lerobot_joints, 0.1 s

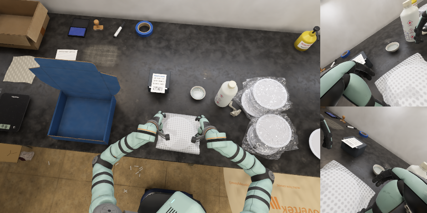R joints 54 37 -33 119 74 -114 104, 508 -81 137, 0 25 -97, 100 0 0, 68, tips 13 -1 105, 17 80 105, 3 79 105. L joints 49 29 -25 119 73 -123 100, 507 85 140, 0 -26 -97, -100 0 0, 67, tips 13 0 105, 18 -79 105, 3 -79 105. Torso joints 211. Base. Camera 189 60 1185, 36 4 -93, 11 -99 0
{"right_j1.pos": 53.8, "right_j2.pos": 37.3, "right_j3.pos": -33.3, "right_j4.pos": 119.1, "right_j5.pos": 73.8, "right_j6.pos": -114.0, "right_j7.pos": 104.5, "right_grip.pos": 84, "right_thumb_x.pos": 12.7, "right_thumb_y.pos": -1.0, "right_thumb_z.pos": 104.5, "right_index_x.pos": 17.4, "right_index_y.pos": 79.5, "right_index_z.pos": 105.1, "right_middle_x.pos": 3.3, "right_middle_y.pos": 79.4, "right_middle_z.pos": 105.2, "left_j1.pos": 48.6, "left_j2.pos": 29.2, "left_j3.pos": -24.6, "left_j4.pos": 119.5, "left_j5.pos": 73.0, "left_j6.pos": -122.5, "left_j7.pos": 99.9, "left_grip.pos": 83, "left_thumb_x.pos": 13.0, "left_thumb_y.pos": 0.2, "left_thumb_z.pos": 104.6, "left_index_x.pos": 17.6, "left_index_y.pos": -79.3, "left_index_z.pos": 105.2, "left_middle_x.pos": 3.0, "left_middle_y.pos": -79.0, "left_middle_z.pos": 105.4, "t1.pos": 211.4, "forward.pos": 0.0, "left.pos": 0.0, "turn_left.pos": 0.0}

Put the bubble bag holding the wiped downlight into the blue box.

{"right_j1.pos": 53.7, "right_j2.pos": 37.3, "right_j3.pos": -33.3, "right_j4.pos": 119.1, "right_j5.pos": 73.7, "right_j6.pos": -113.9, "right_j7.pos": 104.4, "right_grip.pos": 86, "right_thumb_x.pos": 13.1, "right_thumb_y.pos": -1.8, "right_thumb_z.pos": 104.5, "right_index_x.pos": 17.3, "right_index_y.pos": 80.5, "right_index_z.pos": 104.9, "right_middle_x.pos": 3.3, "right_middle_y.pos": 80.3, "right_middle_z.pos": 105.1, "left_j1.pos": 48.6, "left_j2.pos": 29.2, "left_j3.pos": -24.6, "left_j4.pos": 119.5, "left_j5.pos": 73.0, "left_j6.pos": -122.5, "left_j7.pos": 99.8, "left_grip.pos": 87, "left_thumb_x.pos": 13.1, "left_thumb_y.pos": 2.1, "left_thumb_z.pos": 104.4, "left_index_x.pos": 17.4, "left_index_y.pos": -80.5, "left_index_z.pos": 105.0, "left_middle_x.pos": 3.1, "left_middle_y.pos": -80.4, "left_middle_z.pos": 105.3, "t1.pos": 211.4, "forward.pos": -0.1, "left.pos": 0.1, "turn_left.pos": 0.0}
